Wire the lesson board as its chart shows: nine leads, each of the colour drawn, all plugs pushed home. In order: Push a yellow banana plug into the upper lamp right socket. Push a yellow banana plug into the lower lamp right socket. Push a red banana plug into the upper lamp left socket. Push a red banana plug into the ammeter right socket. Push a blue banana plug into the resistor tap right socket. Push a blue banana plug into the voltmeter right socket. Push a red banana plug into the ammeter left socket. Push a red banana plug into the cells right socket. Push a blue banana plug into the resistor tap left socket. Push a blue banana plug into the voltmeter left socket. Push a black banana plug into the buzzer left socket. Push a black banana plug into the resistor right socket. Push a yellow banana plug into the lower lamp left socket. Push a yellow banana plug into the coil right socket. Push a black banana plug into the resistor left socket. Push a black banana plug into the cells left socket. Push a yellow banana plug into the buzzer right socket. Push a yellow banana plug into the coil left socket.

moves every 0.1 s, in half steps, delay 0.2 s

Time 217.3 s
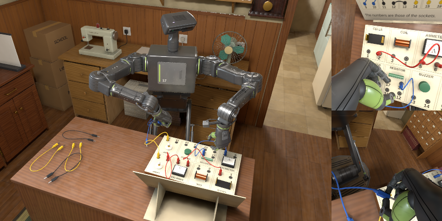C535 R503730539482598511594514531001t517534606i520556607m507545563r490543555l478542551e422665551 L561717497461569561462427557012t515472625i516434625m506457574r490460566l479461560e615663545

R533496479506566507500e518472495 L487488540531448524500
R531498479507568505500e519468495 L485496539527452523500
R530498480507568503500e524464495 L484502537522458520500
R528500480510566502500e527466494 L484518528513474515500
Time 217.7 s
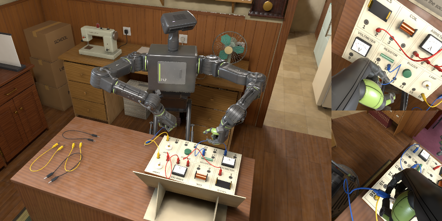C535 R511730534485596525596520482001t517534606i520556607m507545563r490543555l478542551e426659550 L557715505428545553460411521012t515472625i516434625m506457574r490460566l479461560e624667551

R528502481510566502500 L483532519
R528502480508568501500 L487524510
R528502480509568500500 L494506504500500500500
R530500482510568498500e547460497
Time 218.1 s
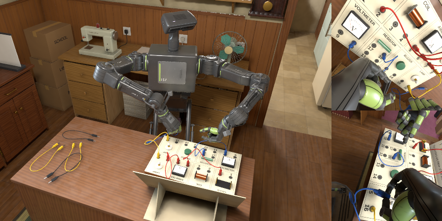C535 R518730530498593536575525439001t517534606i520556607m507545563r490543555l478542551e433651548 L553719510417534544466406507012t515472625i516434625m506457574r490460566l479461560e627671554

R529498484510568498500e551460498
R529498484509568495500t503513492i501491496e539480495
R527500483507566494500e520514489
R526500485508568492500e510542482
